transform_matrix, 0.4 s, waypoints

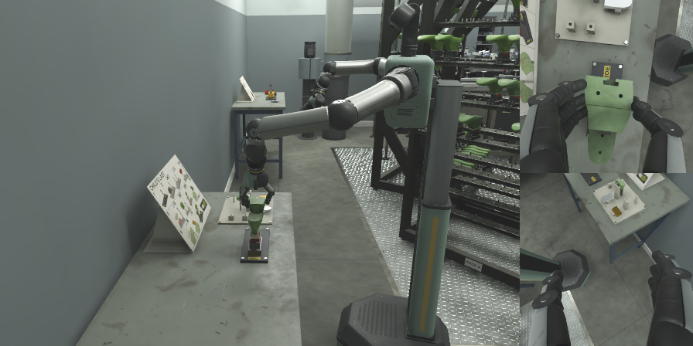R 497 -284 332, 13 61 -78, 98 -20 1, 126, tips 0 -75 145, 23 74 147, 0 74 147, -23 74 147. L 562 469 166, 11 -33 -94, -96 -28 -2, 58, tips 0 42 145, 23 -37 146, 0 -34 146, -23 -32 146. Base. Camera 98 1875 773, 29 -90 -32, -95 -30 -1
right matrix: 0.155 0.979 0.132 0.497 0.769 -0.204 0.606 -0.284 0.620 0.008 -0.784 0.332; gripper: 0.126; thumb: 0.000 -0.075 0.145; index: 0.023 0.074 0.147; middle: 0.000 0.074 0.147; ring: -0.023 0.074 0.147
left matrix: 0.255 -0.961 0.110 0.562 -0.903 -0.277 -0.328 0.469 0.345 -0.016 -0.938 0.166; gripper: 0.058; thumb: 0.000 0.042 0.145; index: 0.023 -0.037 0.146; middle: 0.000 -0.034 0.146; ring: -0.023 -0.032 0.146
base: 0.000 0.000 0.000

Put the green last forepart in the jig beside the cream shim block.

right matrix: 0.155 0.979 0.132 0.497 0.769 -0.204 0.606 -0.284 0.621 0.008 -0.784 0.332
left matrix: 0.247 -0.961 0.127 0.561 -0.887 -0.277 -0.370 0.474 0.391 -0.021 -0.920 0.168; gripper: 0.043; thumb: 0.000 0.013 0.139; index: 0.023 -0.020 0.143; middle: 0.000 -0.018 0.143; ring: -0.023 -0.019 0.144
